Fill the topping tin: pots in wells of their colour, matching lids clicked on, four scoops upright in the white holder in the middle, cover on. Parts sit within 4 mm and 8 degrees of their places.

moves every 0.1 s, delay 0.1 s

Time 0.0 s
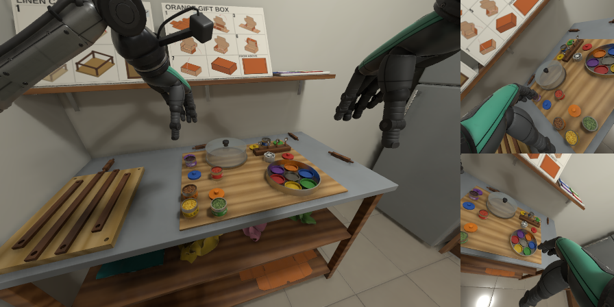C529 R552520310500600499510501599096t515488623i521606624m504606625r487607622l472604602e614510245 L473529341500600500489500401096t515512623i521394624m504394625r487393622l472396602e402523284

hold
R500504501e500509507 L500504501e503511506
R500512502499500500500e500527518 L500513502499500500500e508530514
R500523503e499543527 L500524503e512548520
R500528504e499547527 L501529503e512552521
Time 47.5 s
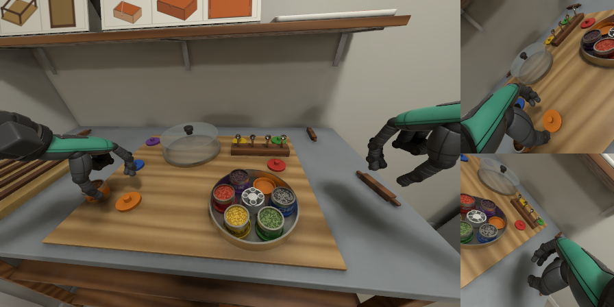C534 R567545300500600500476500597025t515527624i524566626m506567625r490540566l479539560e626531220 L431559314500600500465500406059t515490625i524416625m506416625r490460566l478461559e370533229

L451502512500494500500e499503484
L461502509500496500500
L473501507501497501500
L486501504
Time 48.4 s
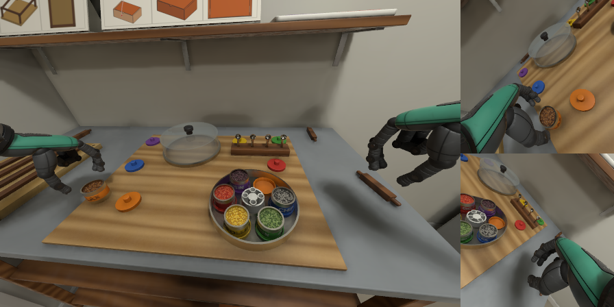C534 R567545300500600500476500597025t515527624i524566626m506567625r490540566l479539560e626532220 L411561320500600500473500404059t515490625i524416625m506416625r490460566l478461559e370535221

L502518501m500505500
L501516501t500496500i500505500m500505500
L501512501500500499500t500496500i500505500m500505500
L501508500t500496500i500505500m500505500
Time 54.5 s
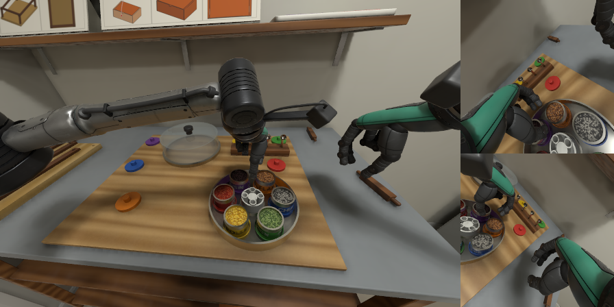C534 R559550311500600499479501598025t515527624i524566626m506567625r490540566l479539560e624532231 L512560324500600500472500404034t515478625i524429626m506429625r490459566l479461559e421523291

R471517538501504500500 L444488515500503500500t500501500i500502500m500502500e455501477
R471517538501504500500 L444491514t500501500i500501500e455504474
R471518538501505501500 L444494514500502500500t500492498i500505499m500505499r500500499l500500499e459508473
R472518538501505500500 L443495515500503500500t500498500i500501500m500501500r500500501l500500501e464508472
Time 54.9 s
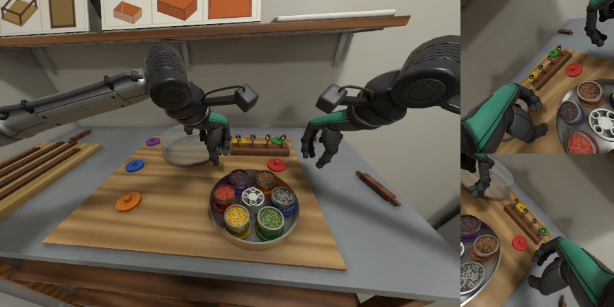C534 R546558329500600499486501599025t515527624i524566626m506567625r490540566l479539560e613534253 L486555331500600500468500405026t515475624i524433625m506433625r490459566l479461559e399525279

R474517536501504500500 L443497515500503501500t500497500i500502500m500502500r499500500l500501500e466507470
R475514533501504500500 L443497514500503500500t501492498i499504499m500504499r500500498l500500498
R480511526 L444498514500502500500t500501500i500499500m500499500r500501500l501500500
R486508518501502500500 L443500515500502500500t500503501r500500501l500500501
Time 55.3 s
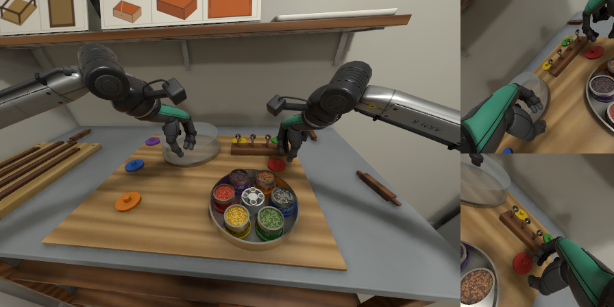C534 R536564343500600499491501600025t515527624i524566626m506567625r490540566l479539560e602536265 L463554338500600500464500407017t516468623i523436624m506436624r490460564l479461558e386528267

R494504510 L443502515500503500500
L444503514
L444505514501502501500
L445507514501503501500
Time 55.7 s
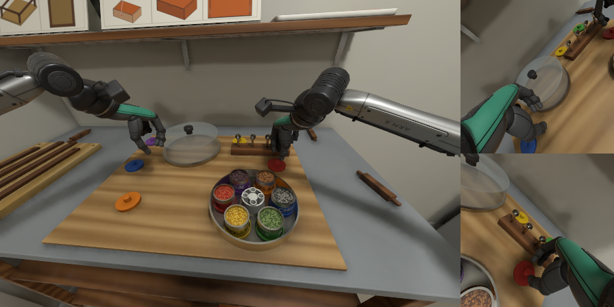C534 R535566345500600500492500600025t515527624i524566626m506567625r490540566l479539560e600536267 L440556345500600500460500408026t515474624i524433625m506433625r490460566l478461560e379531257

L447512513e492502485
L452517512500502500500e494501488
L466519509500502500500
L481519505
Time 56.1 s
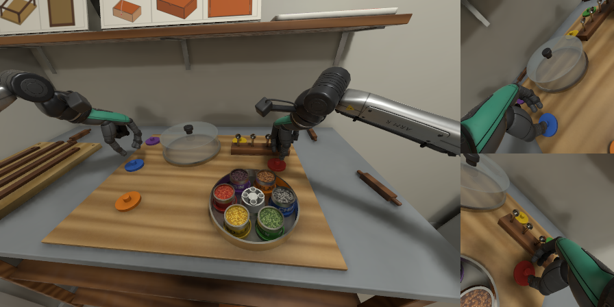C534 R535565345500600500492500600025t515527624i524566626m506567625r490540566l479539560e601536267 L421562350500600500457500410026t515474625i524433625m506433625r490460566l478461560e377532252

L492512502
hold
hold
hold
R499507500t500506500i500494500m500496500
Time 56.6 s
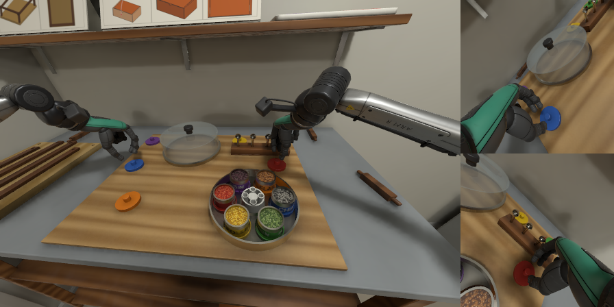C534 R535565345500600500492500600025t515527624i524566626m506567625r490540566l479539560e600536267 L418565350500600500457500410026t515474625i524433625m506433625r490460566l478461560e376533252

R499514500500501500500
R499516499t500506500i500493499m500495500
R500514499t500505500i500493499m500495500
R500511500t500505500i500494500m500495500
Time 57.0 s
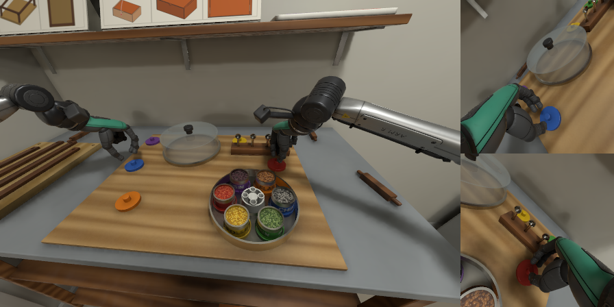C534 R534570345500600500493500600013t515533625i524560625m506562625r490540566l479539560e601538266 L418565350500600500457500410026t515474625i524433625m506433625r490460566l478461560e376533252

R500508500t500505500m500495500
Rt500500499i499501500m500495500
Rt501506498i499497499m500499499
Rt502511497i498494498m500497498r500500498l500500498
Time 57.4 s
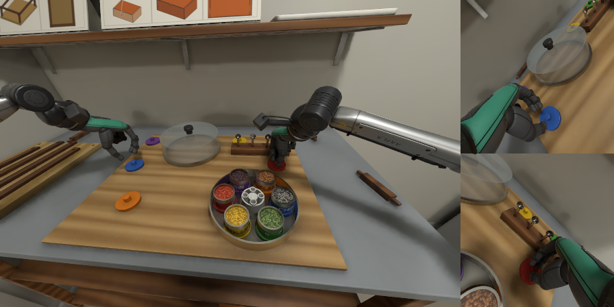C534 R534573345500600500493500600009t514533625i524557626m506558626r490540566l479539560e601539266 L418565350500600500457500410026t515474625i524433625m506433625r490460566l478461560e376533252

Rt502517495i498491497m499495497r500500497l501500497
R500500500
R500492499r500500497l501501497
R497482497r500500497
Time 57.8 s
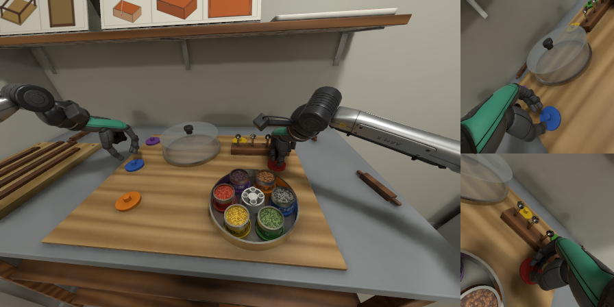C534 R534573345500600500493500600007t514535624i524557626m506558625r490540563l479539557e601539266 L418565350500600500457500410026t515474625i524433625m506433625r490460566l478461560e376533252

R489473491l500500498
R480470483r500500497l500500498
R471474475
R466480469r500501497l500501498
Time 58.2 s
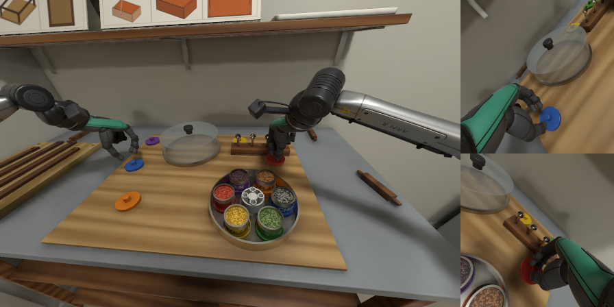C534 R529562340500600500493500600007t514535624i524557626m506558625r490540560l479540554e598534269 L418565350500600500457500410026t515474625i524433625m506433625r490460566l478461560e376533252

R462487466
R461492466
R461496466i498491497r500501498l500501498
R461498466
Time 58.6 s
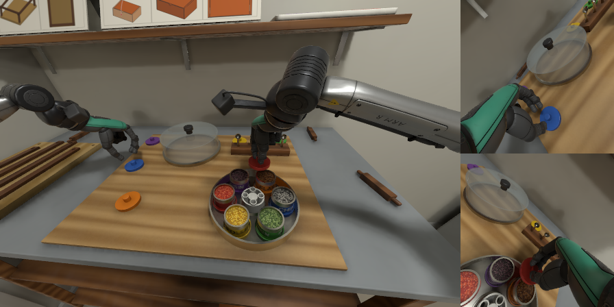C534 R515558328500600500493500600007t514535624i524557626m506558625r490541558l479541553e593532272 L418565350500600500457500410026t515474625i524433625m506433625r490460566l478461560e376533252

R463500467
R466501469t502515495r499502499
R473502475500499501500
R481501483
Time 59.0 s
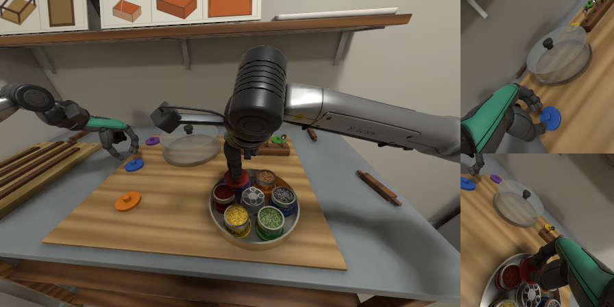C534 R500558315501600500494500600007t514535624i524557626m506558625r490542556l478542551e584529277 L418565350500600500457500410026t515474625i524433625m506433625r490460566l478461560e376533252

R490501491
hold
hold
hold
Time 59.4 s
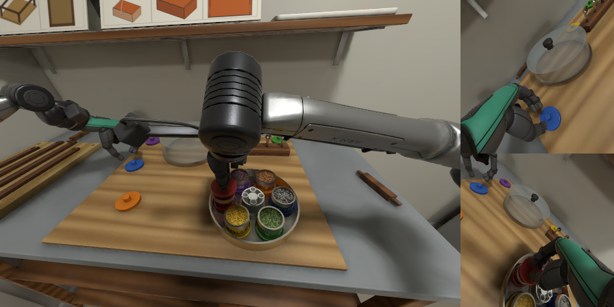C534 R494558310500600500493500600007t514535624i524557626m506558625r490543556l478542551e580529279 L418565350500600500457500410026t515474625i524433625m506433625r490460566l478461560e376533252

hold
R500504500500500501500
R500509500501500503500
R501511499
R501509499501500502500
